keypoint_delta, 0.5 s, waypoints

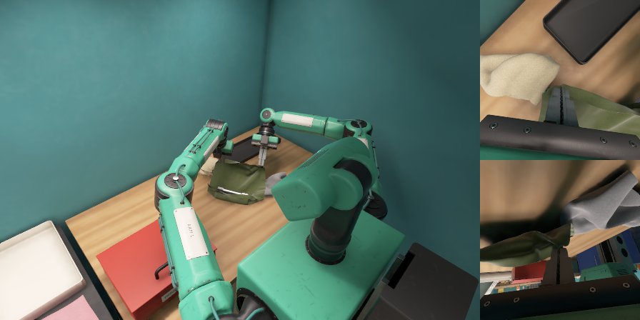R 118 746 955, -15 69 -70, 98 0 -21, 2. L -54 751 982, 8 94 33, 98 0 -21, 2. Base. Camera 841, 2 61 79, 100 -3 0

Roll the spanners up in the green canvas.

R506532528479476484513476476 L500522507519496507489496513
